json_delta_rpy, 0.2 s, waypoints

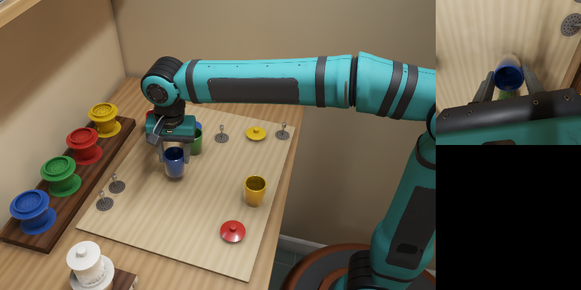R 597 156 84, 0 0 -100, 87 50 0, 51. Camera 125 653 768, 41 -60 -69, -83 -56 0

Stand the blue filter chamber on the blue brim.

{"arm": {"position": {"x": 51.9, "y": 88.4, "z": 39.7}, "rotation": {"roll": -0.1, "pitch": 0.0, "yaw": 0.1}, "grip": 0.41}}
